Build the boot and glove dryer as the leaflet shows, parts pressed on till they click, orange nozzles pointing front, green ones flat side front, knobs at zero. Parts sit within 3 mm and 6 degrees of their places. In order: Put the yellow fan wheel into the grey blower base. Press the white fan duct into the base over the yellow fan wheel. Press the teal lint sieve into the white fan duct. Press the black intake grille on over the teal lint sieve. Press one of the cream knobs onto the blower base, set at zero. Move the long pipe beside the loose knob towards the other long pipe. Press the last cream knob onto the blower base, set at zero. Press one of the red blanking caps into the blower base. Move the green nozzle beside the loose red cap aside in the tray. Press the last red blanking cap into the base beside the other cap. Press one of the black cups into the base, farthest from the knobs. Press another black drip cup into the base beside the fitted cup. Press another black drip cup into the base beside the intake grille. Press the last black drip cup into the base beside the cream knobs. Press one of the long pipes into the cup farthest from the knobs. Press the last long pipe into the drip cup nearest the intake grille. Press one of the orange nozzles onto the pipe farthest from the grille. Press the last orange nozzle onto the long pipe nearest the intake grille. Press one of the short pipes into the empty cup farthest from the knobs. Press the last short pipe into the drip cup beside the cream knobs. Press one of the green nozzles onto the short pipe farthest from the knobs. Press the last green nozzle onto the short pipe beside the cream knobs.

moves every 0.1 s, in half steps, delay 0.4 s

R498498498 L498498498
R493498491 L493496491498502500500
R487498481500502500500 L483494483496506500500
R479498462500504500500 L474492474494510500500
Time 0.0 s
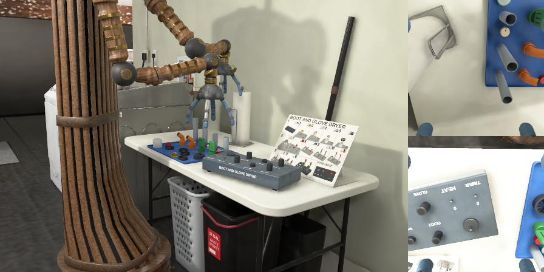C512 R509578691500600500517500598195t500390679i609500679m500609679r391500679e413521650 L530555826500600500482500402195t500610679i610500679m500390679r390500679e487491731

R470496443500504500500 L467488467494514502500
R460496425500506500500 L463488465492516501500e491500481
R453494412500508500500 L463490463490516501500e508484477
R449494406500508500500 L465490463490516501500e516472473
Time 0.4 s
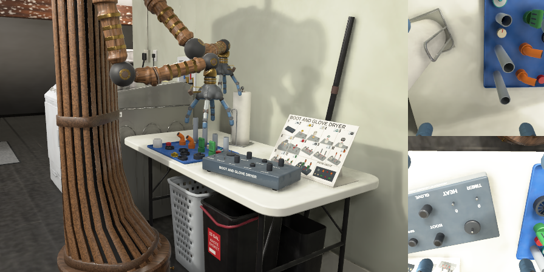C512 R507578689500600500518500598195t500390679i609500679m500609679r391500679e412522649 L528555824500600498479498402195t500610679i610500679m500390679r390500679e487492730

R449496406500508500500 L465490463490516501500e518470471
R450496404500508500500 L465490465490516501500e520468474
R450496404498508500500 L465490465490514501500e520468474
R450494404498508502500 L465488465490514501500e520466476
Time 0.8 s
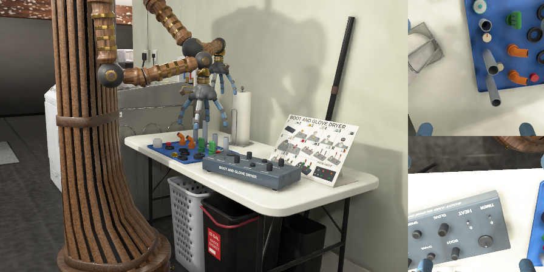C512 R498577672500600500523500597195t500390679i609500679m500609679r391500679e401523645 L520553816499600492468492406195t500610679i610500679m500390679r390500679e484492725

R449494406498508502500 L463490465490516501500e520464476
R449494406498508500500 L465490463490516501500e520462476
R449496406498510500500 L465490463490516501500e520462478
R449496406500510500500 L465490465490514501500e522462480
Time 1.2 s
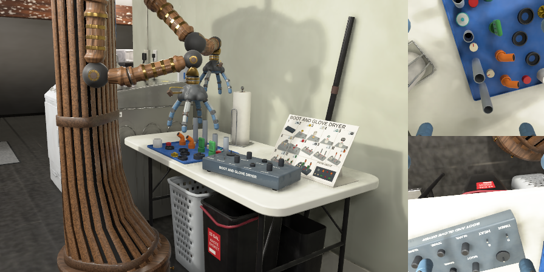C512 R488576651501600501529499596195t500390679i609500679m500609679r391500679e386523642 L513551808498599485457486411195t500610679i610500679m500390679r390500679e488486718

R451494406500508502500 L465490465490514499500e522460482
R451494406498508502500 L465490465490516499500e521460484
R449496406498508500500 L465490467490516499500e521460486
R449494406498508500500 L465490467490514499500e523458488
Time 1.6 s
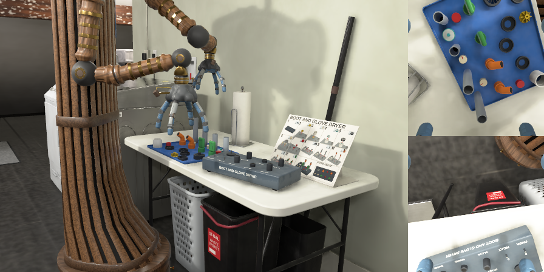C512 R477575630501600501535499594195t500390679i609500679m500609679r391500679e375522641 L505549800496598479446480418195t500610679i610500679m500390679r390500679e491478713

R449494406498508500500 L465490467490514499500e523456490
R449494406498510502500 L465490465490516499500e521458492
R449494406498510502500 L465490465490516497500e521458494
R451494406498508500500 L465492467490514497500e522458498
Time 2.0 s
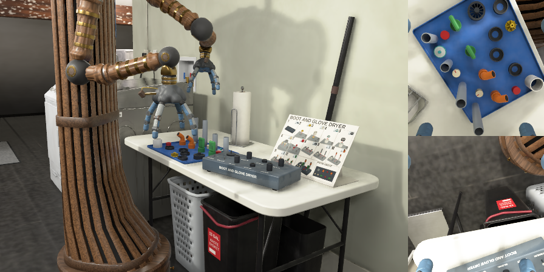C512 R466574609501600501541499591195t500390679i609500679m500609679r391500679e369520641 L497547792495596472437476427195t500610679i610500679m500390679r390500679e496469709

R449494408498508500500 L467492467488514499500e524456500
R449494408498508500500 L465490467488514499500e514468497
R451494408498508500500 L465490467490514497500e508474495
R451494408498508502500 L466492471490514497500e514470499
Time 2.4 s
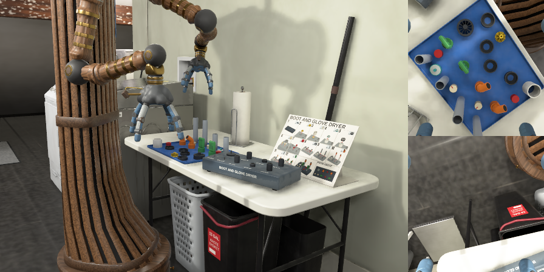C512 R455573587500600501547499588195t500390679i609500679m500609679r391500679e368520642 L490545784494594466428473437195t500610679i610500679m500390679r390500679e500460706

R451494406498510502500 L474494476492510497500e514474503
R455494414498508502500 L483496485494506500500e506486498
R460494427498506502500
R470494443496506502500 L498498502
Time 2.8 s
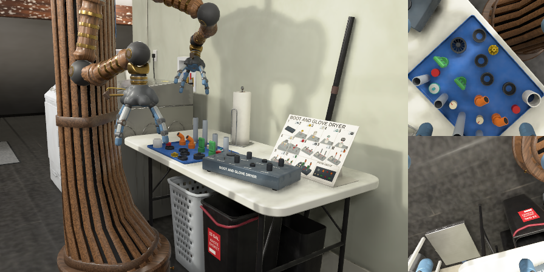C512 R444572567501600501552499586195t500390679i609500679m500609679r391500679e372521641 L482543776492591460421470447195t500610679i610500679m500390679r390500679e503453706

R481496464 L498500504500500500500
R487496481498502502500 L498500504
hold
hold
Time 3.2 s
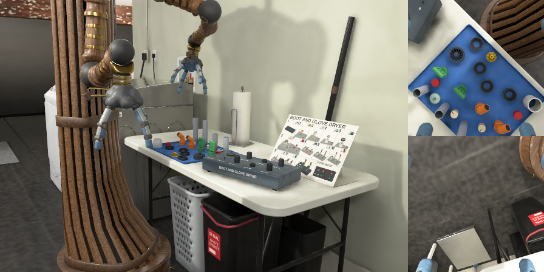C512 R435571548501600501556498583195t500390679i609500679m500609679r391500679e384523637 L480542773491590457418469451195t500610679i610500679m500390679r390500679e505449706

R500498504498500500500
hold
hold
L498500504
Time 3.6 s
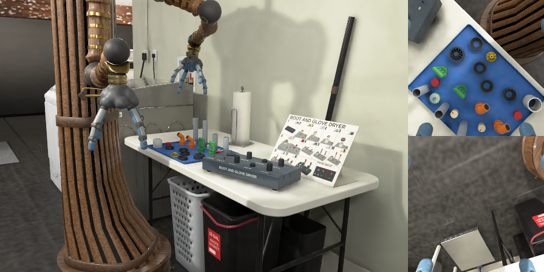C512 R433571544500600501557499582195t500390679i609500679m500609679r391500679e389523636 L479542773492590457418469451195t500610679i610500679m500390679r390500679e505449706

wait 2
R498498502 L496500504t500499500i499500500m500501500r501500500
L494508500504500498500t500494500i494500500m500506500r506500500
L490518495510500497500t500489500i488500500m500512500r512500500
L483530489518500497500t500489500i489500500m500512500r512500500
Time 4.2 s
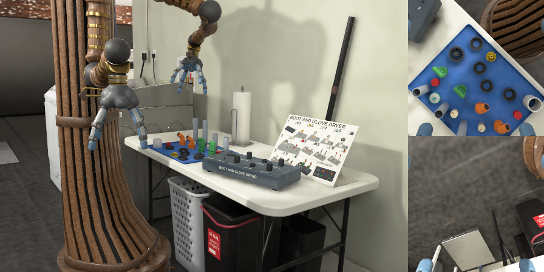C512 R433571545500600500557500582195t500390679i609500679m500609679r391500679e389523636 L479542773491590457418469451195t500610679i610500679m500390679r390500679e505450706

L475542484526500496500t500491500i489500500m500511500r511500500
L472554478533500493500t500494500i489500500m500511500r511500500
L470558476537500493500t500495500i489500500m500511500r511500500
L470554477535500493500t500494500i489500500m500511500r511500500e411488409
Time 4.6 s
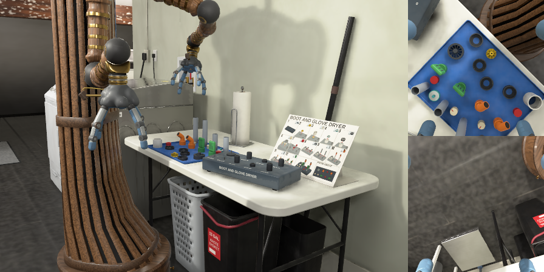C512 R433570545500600500557500582195t500390679i609500679m500609679r391500679e389523636 L478545772493592462418473450181t500601679i600500679m500400679r400500679e503450703

L473548482531500492500t500493500i489500500m500511500r511500500
L481536488522500496500t500492500i489500500m500511500r511500500
L488524495514500497500t500492500i489500500m500511500r511500500
L494512500508500499500t500491500i488500500m500512500r512500500
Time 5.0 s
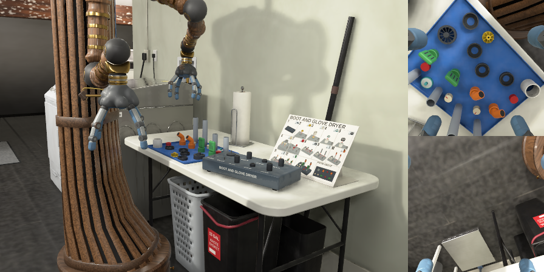C512 R433571544500600500557500582195t500390679i609500679m500609679r391500679e389523636 L473557768497599485417489445159t500592679i587500679m500414679r414500679e488450686

Lt500491500i488500500m500512500r512500500
Lt500491500i488500500m500512500r512500500
Lt500491500i488500500m500512500r512500500
Lt500489500i488500500m500512500r512500500
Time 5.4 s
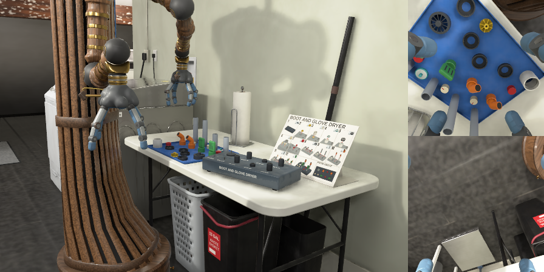C512 R433571544500600500557500582195t500390679i609500679m500609679r391500679e388523636 L469564766500600499417500444135t500582679i573500679m500427679r427500679e474449674

Lt500488500i488500500m500513500r513500500
Lt500488500i487500500m500513500r513500500
Lt500487500i487500500m500513500r513500500
Lt500487500i487500500m500513500r513500500
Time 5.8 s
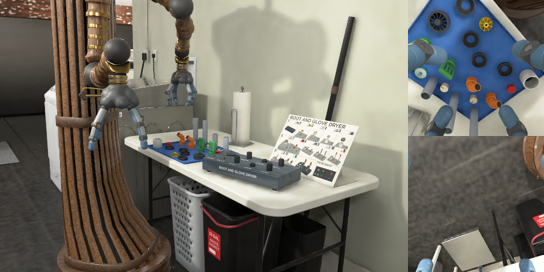C512 R433571545500600500557500582195t500390679i609500679m500609679r391500679e389523636 L469564766500600500417500444108t500570679i559500679m500442679r442500679e473449673

Lt500487500i494500500m500506500r506500500
L498500504t500487500i494500500m500505500r505500500 B500499500
L498500506t500498499i496500499m500504499r504500499 B500498500
L497500508t500492496i484500494m500516494r516500494 B501497500
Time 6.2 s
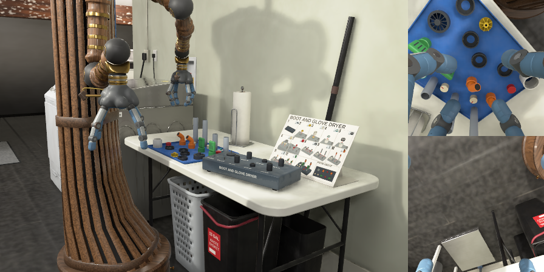C512 R433571545500600500557500582195t500390679i609500679m500609679r391500679e389523636 L469564766500600500417500444076t500553679i543500679m500457679r457500679e473449673

L497498510t500496500i499500500m500501500r501500500 B501496500
L497500512t500498501 B501495500
L497500514t500499502 B501495500
L497500516 B502494500
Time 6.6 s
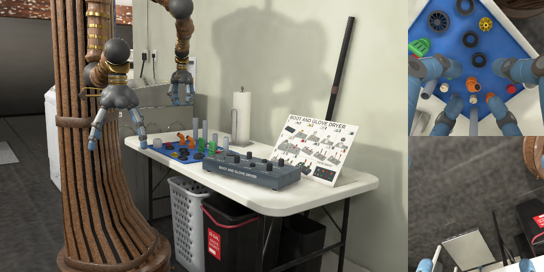C512 R433571544500600500557500582195t500390679i609500679m500609679r391500679e389523636 L469564766500600500417500444057t500542679i535500679m500465679r465500679e473449673

L499500518t500498500 B502493500
L498500520m500499500r499500500 B502492500
L498500520 B502491500
L496500520 B502491500
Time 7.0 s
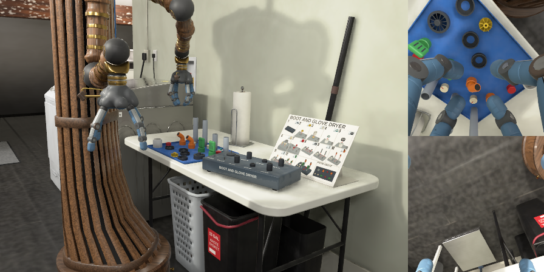C512 R433571542500600500557500582195t500390679i609500679m500609679r391500679e389523634 L469564766500600500417500444052t500537679i535500679m500465679r465500679e474451672

L496500522 B502490500
L496500526 B502489500
L496500526 B503488500
L496500526 B503488500
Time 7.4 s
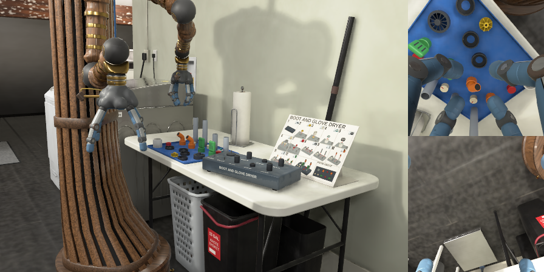C512 R434571538500600500557500582195t500390679i609500679m500609679r391500679e389523630 L469564766500600500417500444052t500536679i535500679m500464679r464500679e476454671

L498500528 B503487500
L498500530 B503487500
L495500532 B503486500
L495500532 B503486500
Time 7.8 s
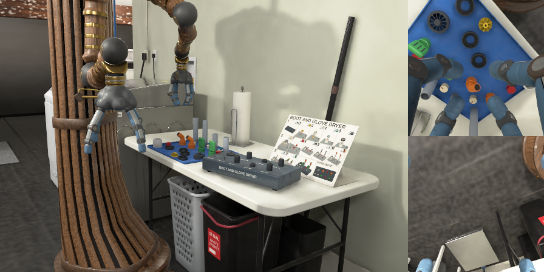C512 R434571533500600500557500582195t500390679i609500679m500609679r391500679e389523625 L469564766500600500417500444052t500536679i535500679m500464679r464500679e478457669

L497498532 B504485500
L497498534e516516527 B504485500
L497500534 B503485500
L497500534 B503484500
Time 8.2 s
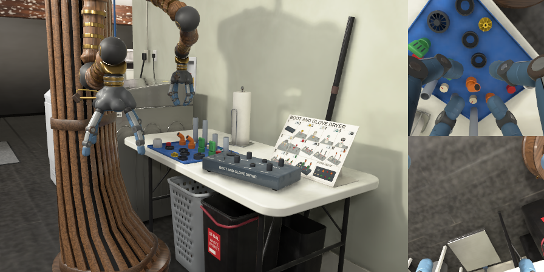C512 R434571527500600500557500582195t500390679i609500679m500609679r391500679e390523619 L469565766500600500417500444052t500536679i535500679m500464679r464500679e481462668

L495500536 B504484500
L495500534 B504484500
L495500536 B504483500
L497500538 B504483500
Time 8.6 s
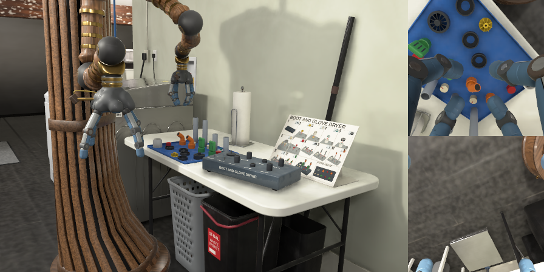C512 R434571520500600500557500582195t500390679i609500679m500609679r391500679e390523613 L469564766500600500417500444052t500536679i535500679m500464679r464500679e484466667

L497500536 B504483500
L495500536 B504483500
L495500536 B504483500
L495500536 B504484500
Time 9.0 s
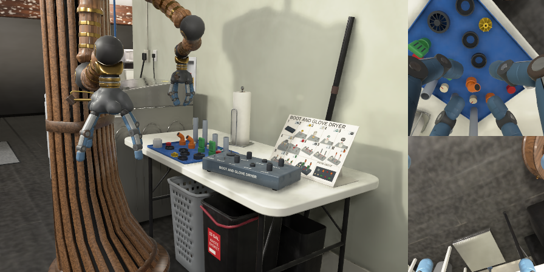C512 R435571513500600500557500582195t500390679i609500679m500609679r391500679e390523605 L469564765500600500417500444052t500536679i535500679m500464679r464500679e486472666

L497500536 B503484500
L497500536 B503484500
L495500536e509514533 B504484500
L495500536 B504484500
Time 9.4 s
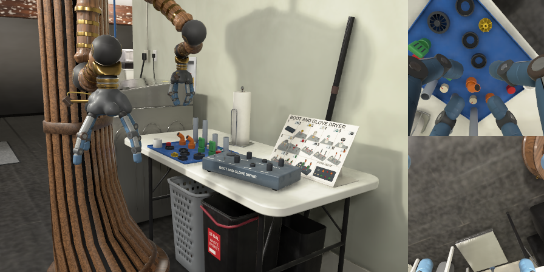C512 R435571505500600500557500582195t500390679i609500679m500609679r391500679e391523597 L469564765500600500417500444052t500536679i535500679m500464679r464500679e488476665

L497502532 B504484500
L497500532 B503485500
L495500532 B503485500
L495500532 B503485500
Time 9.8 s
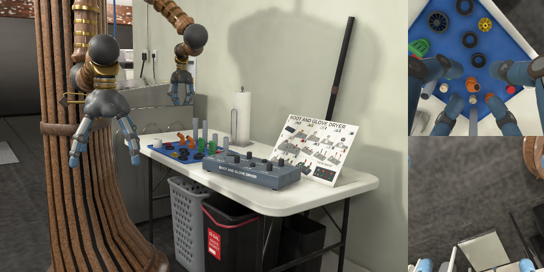C512 R435570498500600500557500582195t500390679i609500679m500609679r391500679e391523590 L469564766500600500417500444052t500536679i535500679m500464679r464500679e490481665

L496500530 B504486500
L496500530 B503487500
L500500528 B503487500
L498500528 B503488500
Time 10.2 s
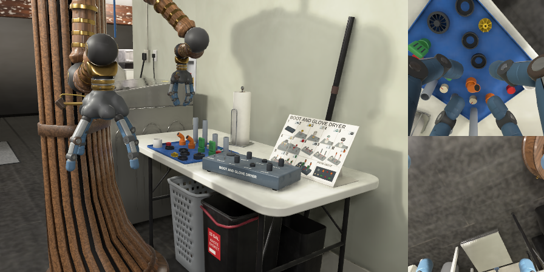C512 R436571491500600500557500582195t500390679i609500679m500609679r391500679e391523583 L469564765500600500417500444052t500536679i535500679m500464679r464500679e491484665

L494500526 B503488500
L496500524 B502489500
L496500522 B502490500
L496500520 B502490500
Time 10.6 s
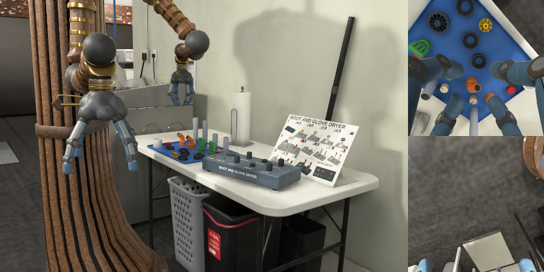C512 R436571485500600500557500582195t500390679i609500679m500609679r391500679e392523577 L469564765500600500417500444052t500536679i535500679m500464679r464500679e492487665

L496500520 B502491500
L499500518 B502492501
L499500516e505500514 B502493500
L497500514e505500512 B502493500
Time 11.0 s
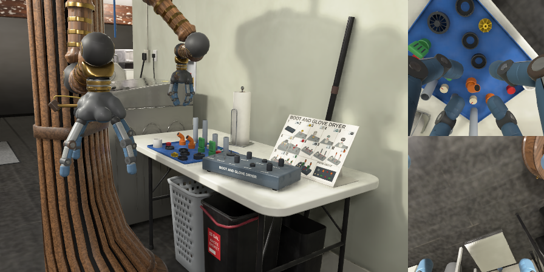C512 R436571480500600500557500582195t500390679i609500679m500609679r391500679e392523572 L469564765500600500417500444052t500536679i535500679m500464679r464500679e492490665

L497500512e503502510 B501494500
L497500512 B501495500
L497500510 B501497500
L497500508 B501497500
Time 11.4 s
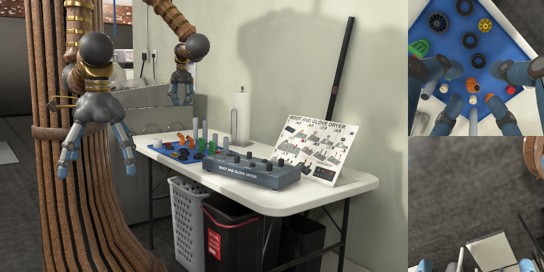C512 R437571477500600500557500582195t500390679i609500679m500609679r391500679e392523568 L469564765500600500417500444052t500536679i535500679m500464679r464500679e492491665

L498500506
L498500504
hold
hold
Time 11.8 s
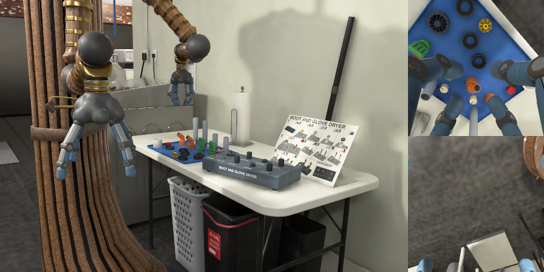C512 R437571475500600500557500582195t500390679i609500679m500609679r391500679e392523566 L469564765500600500417500444052t500536679i535500679m500464679r464500679e493491665

hold
hold
hold
R498500500
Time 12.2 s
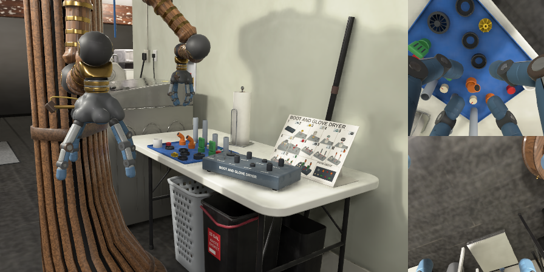C512 R437571474500600500557500582195t500390679i609500679m500609679r391500679e392523566 L469564765500600500417500444052t500536679i535500679m500464679r464500679e493492664

R498504502
R498508502e502510500 L498498502e502508500
R498512502e504518498 Le504514500
R498516500e504522498 Le504516500
R500520500e502522498 Le504518500
R498524502e502526500 Le506522500
